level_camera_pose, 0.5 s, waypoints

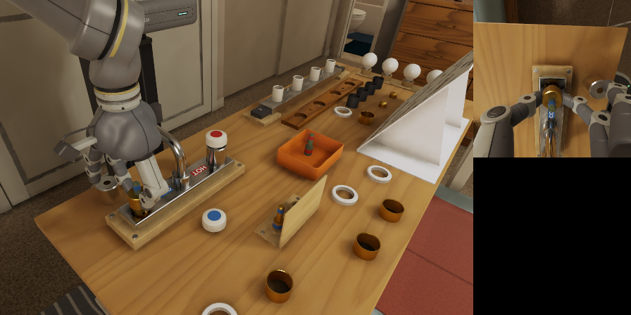R -157 389 410, 0 100 0, -74 0 67, 29, tips 0 -27 175, 30 96 176, 0 25 177, -30 103 173. Base. Camera 468, 3 60 80, 100 -4 0
R461597353500600500426500567029t500500500i500500500m500500500r500500500 B500500500

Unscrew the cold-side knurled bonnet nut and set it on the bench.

R461597352500600499403500477014t500538481m500445466r500505497
